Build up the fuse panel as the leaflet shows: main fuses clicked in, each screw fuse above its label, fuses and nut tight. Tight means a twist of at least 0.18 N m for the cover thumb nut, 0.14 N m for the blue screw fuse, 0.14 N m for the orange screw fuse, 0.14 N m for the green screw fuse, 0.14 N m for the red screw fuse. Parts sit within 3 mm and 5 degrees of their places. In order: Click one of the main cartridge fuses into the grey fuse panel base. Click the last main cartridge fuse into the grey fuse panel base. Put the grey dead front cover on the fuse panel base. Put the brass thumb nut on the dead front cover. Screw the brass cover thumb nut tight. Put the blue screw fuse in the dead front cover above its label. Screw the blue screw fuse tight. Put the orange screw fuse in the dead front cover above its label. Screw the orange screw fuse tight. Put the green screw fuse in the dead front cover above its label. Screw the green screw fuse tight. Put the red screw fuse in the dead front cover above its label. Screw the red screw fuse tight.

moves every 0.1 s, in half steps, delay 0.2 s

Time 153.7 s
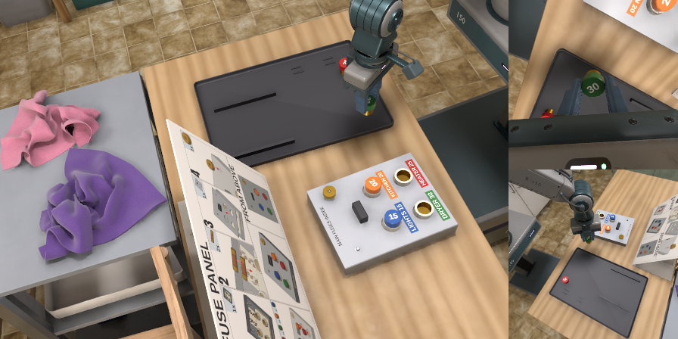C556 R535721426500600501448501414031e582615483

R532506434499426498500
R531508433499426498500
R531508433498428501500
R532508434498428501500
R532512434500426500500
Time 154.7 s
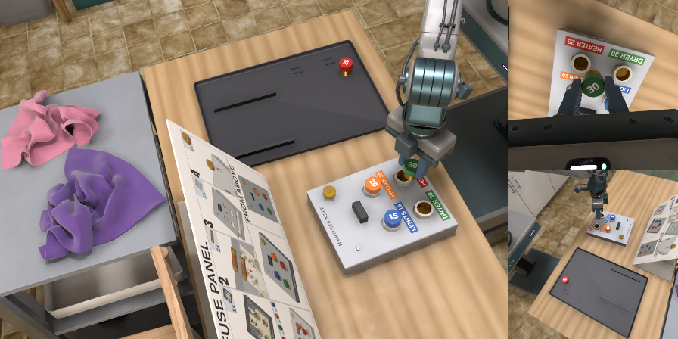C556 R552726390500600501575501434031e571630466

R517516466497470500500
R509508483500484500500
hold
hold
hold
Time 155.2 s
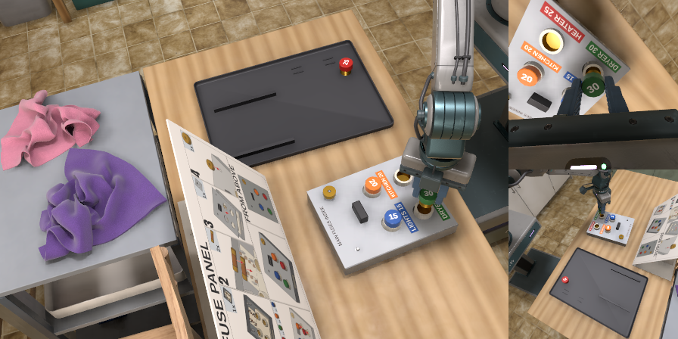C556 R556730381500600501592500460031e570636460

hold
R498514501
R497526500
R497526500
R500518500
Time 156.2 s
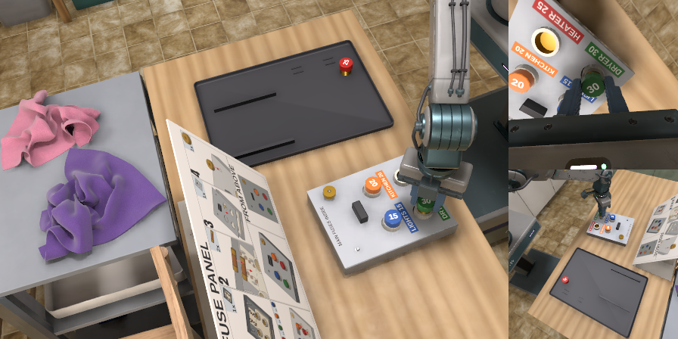C556 R556736381500600501592500460031e569639459

R501506502500600500500
R501506502500618500500
R500504500502620499500
R500504500502620499500
R500504500500622500500
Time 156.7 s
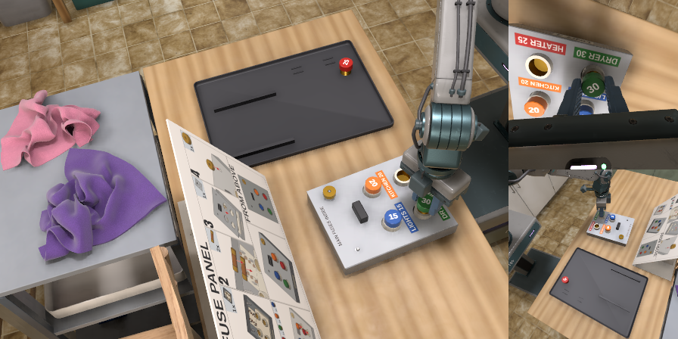C556 R556736381500600501545500411031e575635456

R500504500500622500500
R500504500500622500500
R500504500500620500500
R500504500500620500500
R500504500500622500500
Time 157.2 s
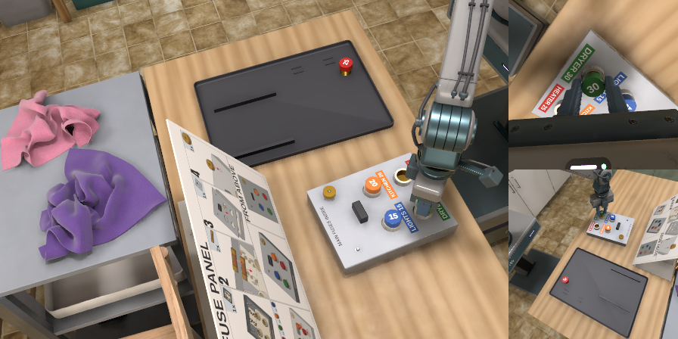C556 R556736381500600501439501421031e583632451

R498504501500622500500
R498502501500622500500
R500502503500622500500
R500502503500620500500e538500478
R501502502500620500500
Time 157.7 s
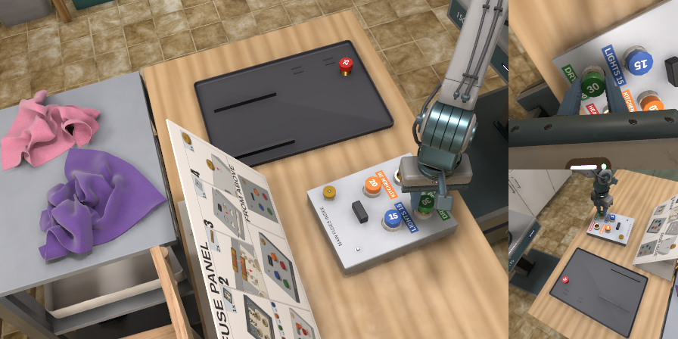C556 R556736381500600501402500521031e592631446

R501502502500620500500
R501502502500620500500
R500502503500620500500
R500502503500620500500
R500502503500620500500
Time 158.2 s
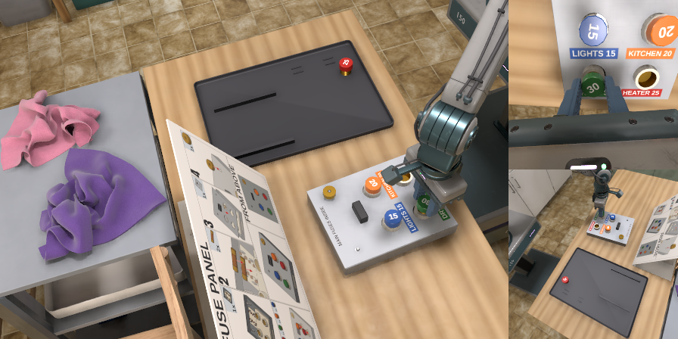C556 R556736381500600501477499597031e601632441

R500502503500620500500
R500502503500620500500
R500502503500620500500
R500502503500620500500
R500502503500618500500
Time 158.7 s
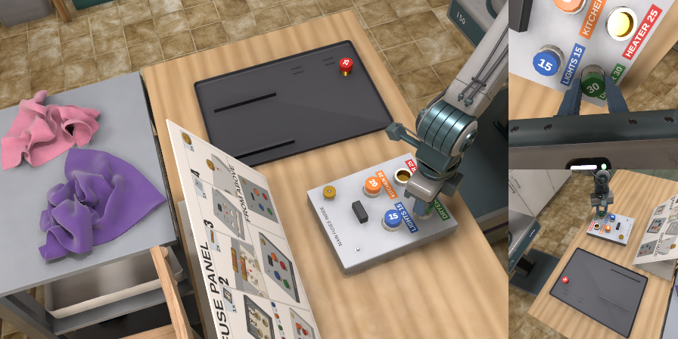C556 R556737381500600501578499563031e609634436

R500502503500618500500e536520477
R500500503500612500500
R500500503500570500500
R500500503500526500500
hold
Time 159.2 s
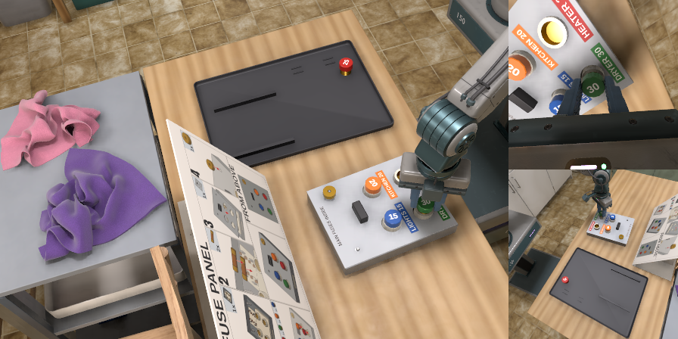C556 R556737381500600501593500464031e617638431

hold
R500500503502498499514
R500500503502498499510
hold
hold
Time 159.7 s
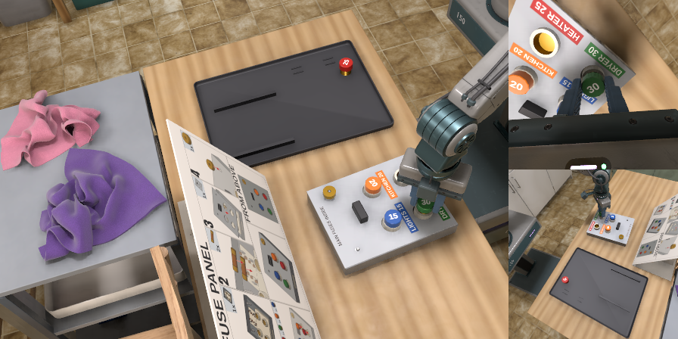C556 R556737381500600501591500459044e617639431

R500500500500492500500
R500500500500450500500
R500500500500406500500
R500498500498384501500
R500498500498380501500
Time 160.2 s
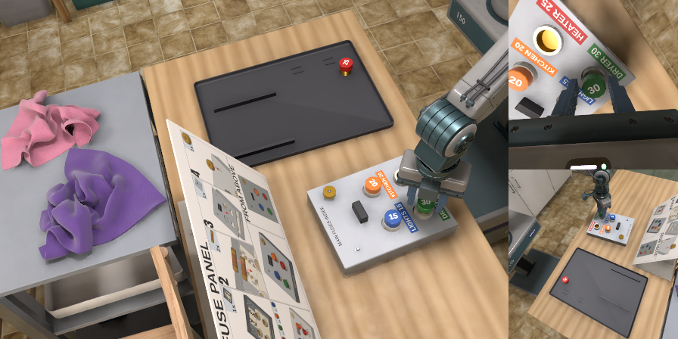C556 R556737381501600501599500484041e614637433

R500498500500380500500
R500500500502382499500
R500500500500382500500
R500500500500380500500
R500500500500380500500
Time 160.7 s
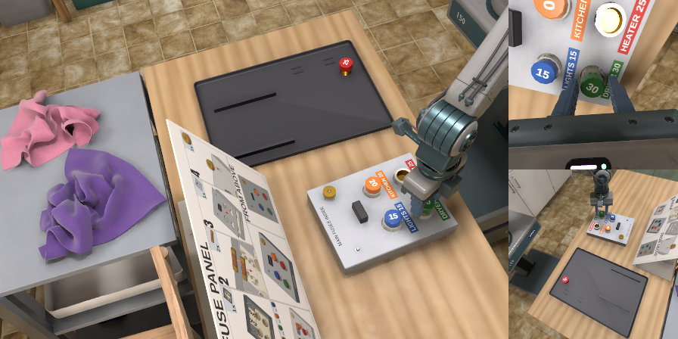C556 R556737381500600501558499582041e606633438

R500498500499382498500
R498498501500382500500
R498500501500380500500
R500500500502380499500e473498514
R500500500500382500500
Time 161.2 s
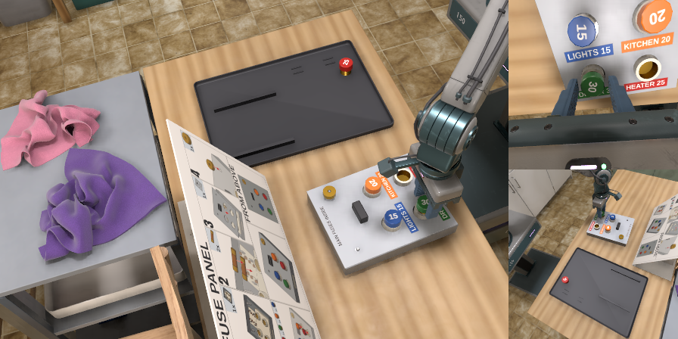C556 R556737381500600501451499587041e597631444

R503500500500382500500
R501500502500380500500
R498500501500380500500
R500500500500382500500
R500500500500382500500
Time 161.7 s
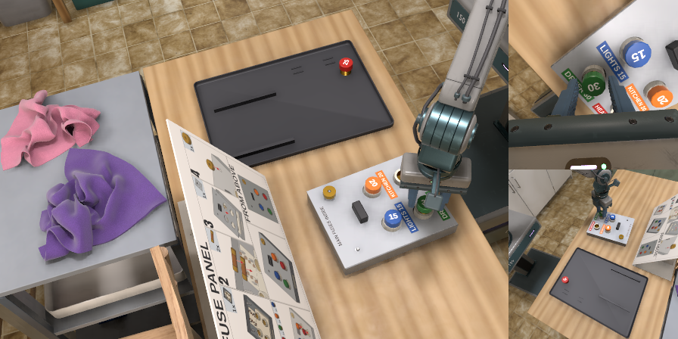C556 R556737381500600501400500494041e589631448

R500500500500380500500
R500500500500380500500
R500498500500382500500
R500498500500382500500
R498500501500380500500
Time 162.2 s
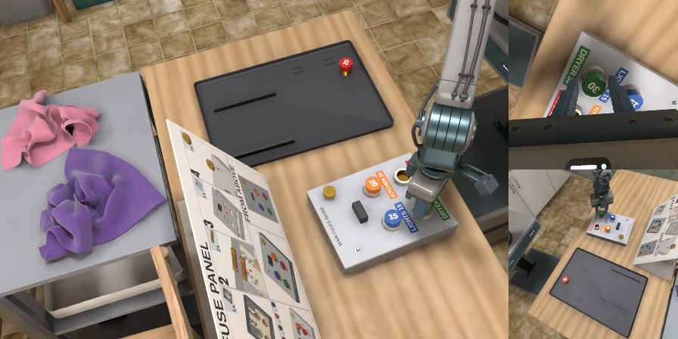C556 R556737381500600501462501407041e580633453

R498500501500380500500
R500500500500382500500
R500500500500382500500
R500500500500390500500
R500500500500430500500
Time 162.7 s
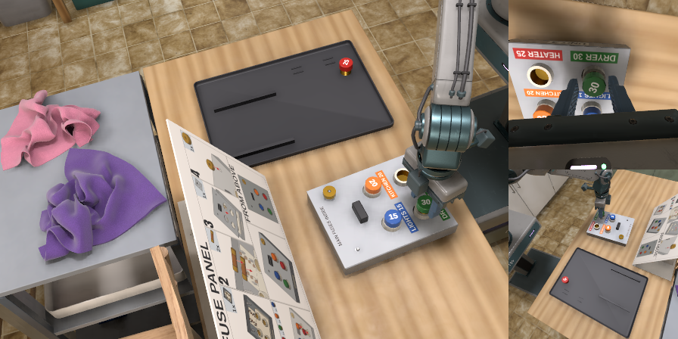C556 R556737381500600501567501426041e571637458

R500500500
hold
hold
R500500500500500500460
hold
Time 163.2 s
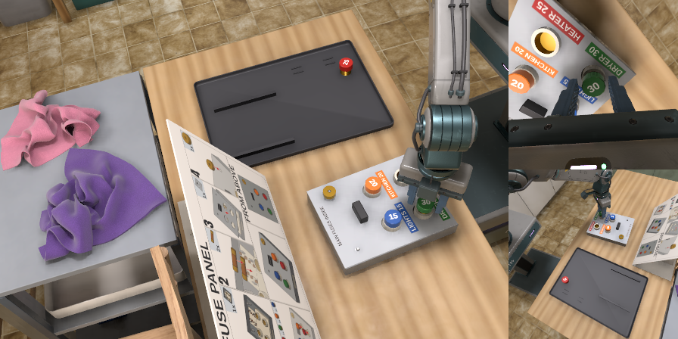C556 R556737381500600501591501459041e568639459

hold
hold
R500500500499526498500
R500500500499574498500
R500500500500608500500
R500500500500618500500
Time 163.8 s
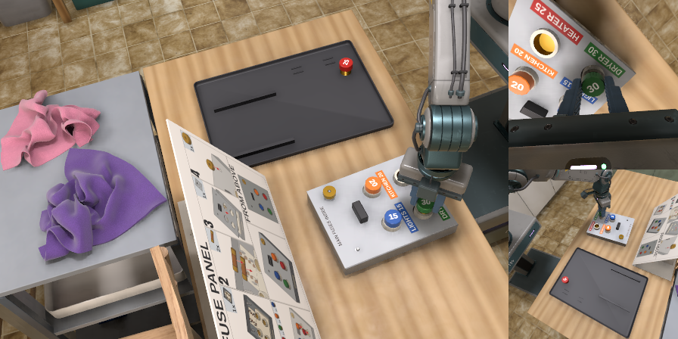C556 R556737381500600501584501446031e570638458

R500500500500620500500e538482480
R500500500500620500500
R498502501500620500500
R498502501500618500500
R498502501500618500500
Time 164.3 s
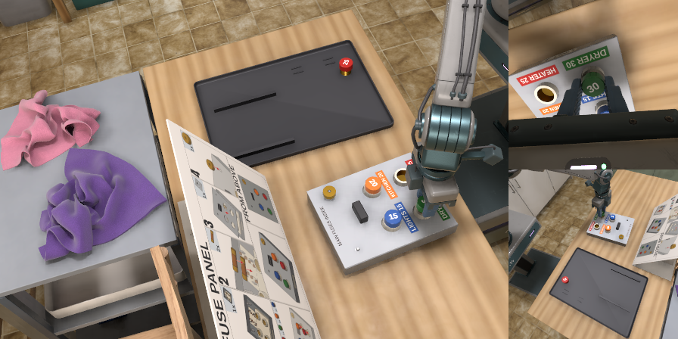C556 R556737381500600501489501401031e579634453

R498502501500620500500
R498502501500620500500
R501502502501620502500
R501502502501620502500
R500502503500618500500
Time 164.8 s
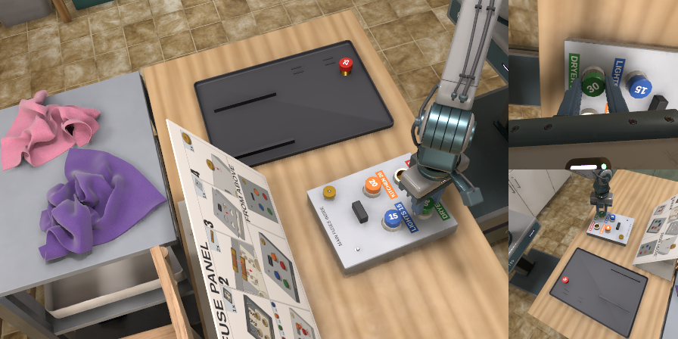C556 R556737381500600501406501466031e588631448

R500502503500618500500
R500502503502620499500
R501502502502620499500
R501502502500618500500
R501502502500618500500
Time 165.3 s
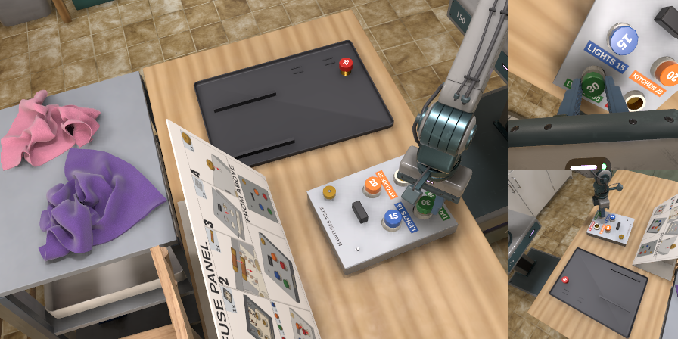C556 R556737381500600501429500570031e596631444

R501502502502620499500e537510476
R501502502502620499500
R501502502500620500500
R500504503500618500500
R500504503502618499500
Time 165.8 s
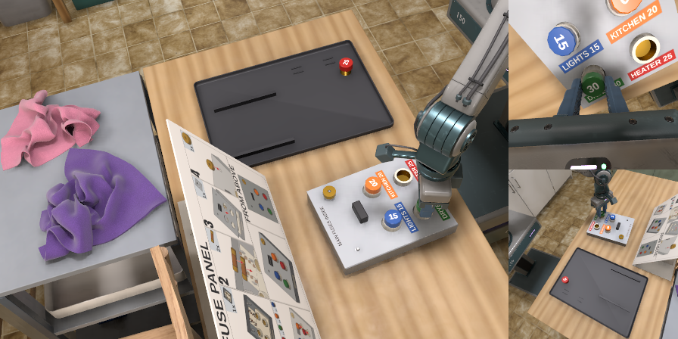C556 R556737381500600501533499595031e606633438

R500504503502620499500
R501504502503620500500
R501504502503618500500
R501504502500618500500
R498504501500594500500
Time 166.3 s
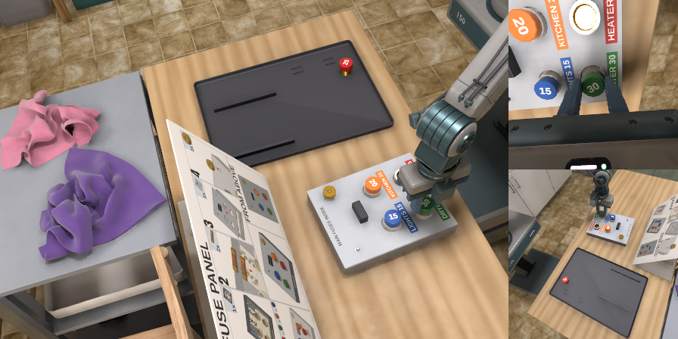C556 R556737381500600501599500512031e614637433

R498504501502546499500
hold
hold
R500500500500500500500
hold
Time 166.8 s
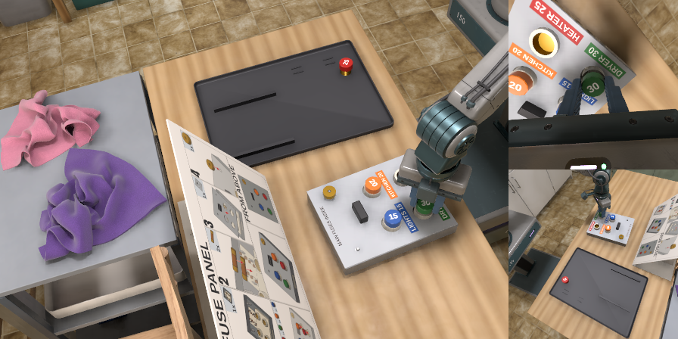C556 R556737381500600501591500459031e616639431

hold
hold
R500500500500500500514
R500500500500500500510
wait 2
R498500501500496500500
R498500501500458500500
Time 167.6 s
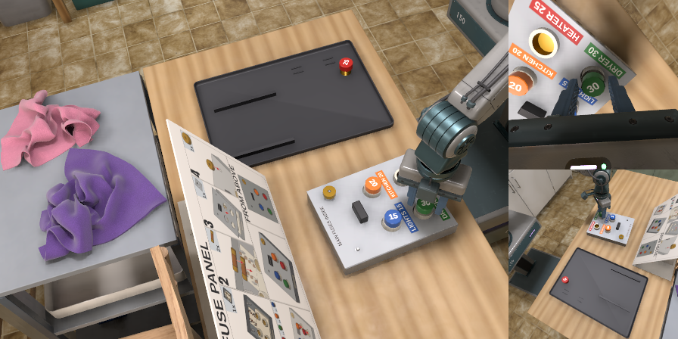C556 R556737381500600501591500459041e617639431

R500502500500410500500
R500502500500386500500
R501500502500382500500
R500498500500380500500
R500498500500380500500
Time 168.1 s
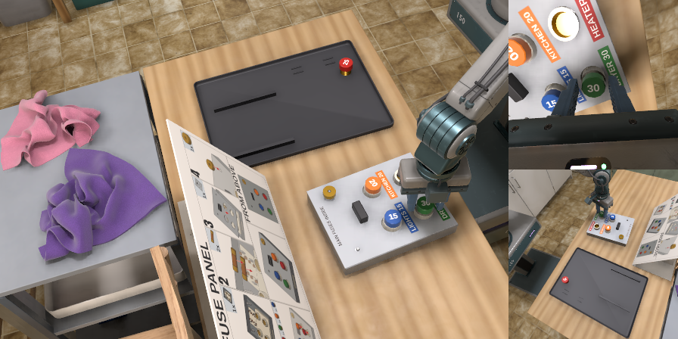C556 R556738381500600501597500524041e611636434

R498500501500382500500
R501500502499382498500
R501500502500380500500
R500500500500380500500
R500498500502382499500
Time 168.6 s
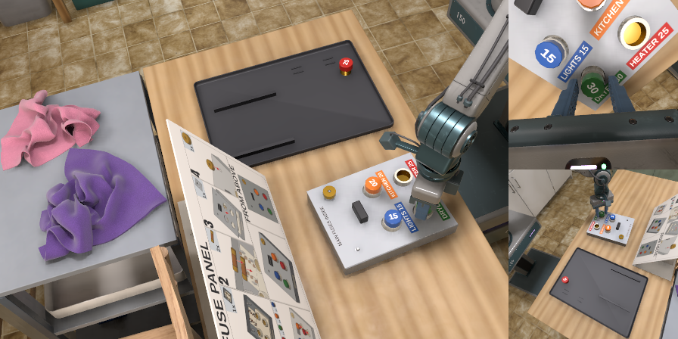C556 R556738381500600501521499598041e602632440

R498498501502382499500
R500500500500380500500
R500500500500380500500e474498515
R500500500500382500500
R500500500500382500500
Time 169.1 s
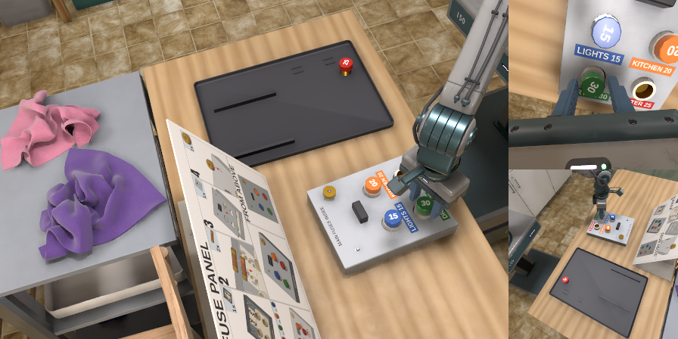C556 R556738381500600501421499561041e593631445

R498500501500380500500
R501500502500380500500
R501500502500382500500
R500500500502382499500
R500500500502382499500
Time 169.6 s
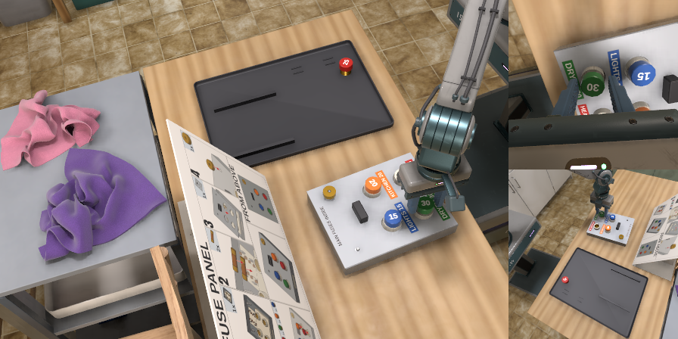C556 R556738381500600501411500455041e585632450

R500500500500380500500
R500500500499380498500
R500498500499382498500
R498500501500382500500
R501500502500380500500
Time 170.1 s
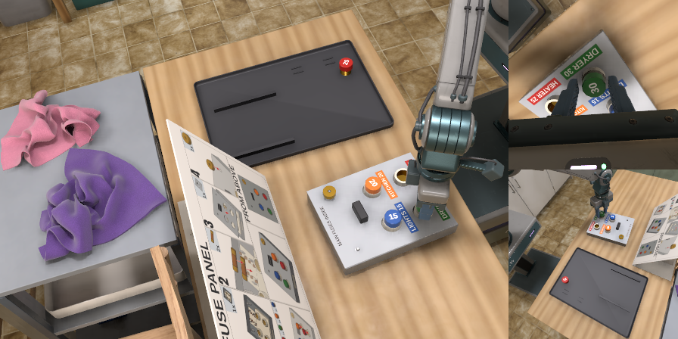C556 R556738381501600501502501400041e575636455

R500500500500380500500
R498500501500384500500
R500500500499422498500
R500500500499470498500
R500500500500494500500
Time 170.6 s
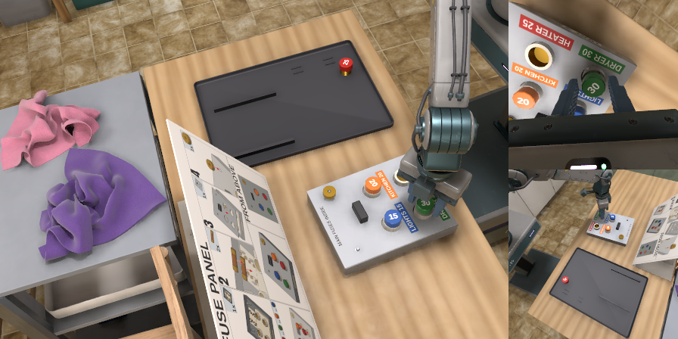C556 R556738381500600501589501454041e568640459

hold
R500500500500500500460
hold
hold
hold
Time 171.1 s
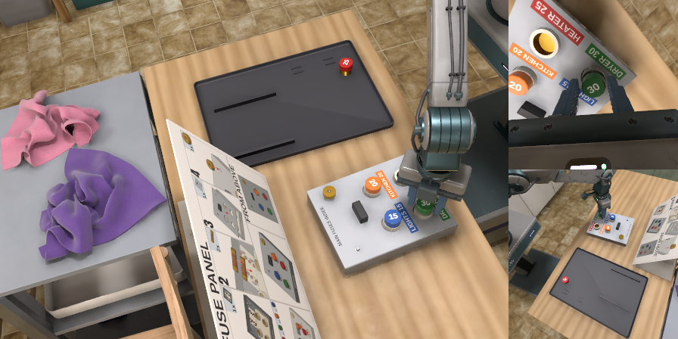C556 R556738381500600501592500460031e567640459

R500500500500504500500
R500500500500542500500
R500500500500588500500
R500500500500612500500
R500500500500618500500
R498500501500620500500
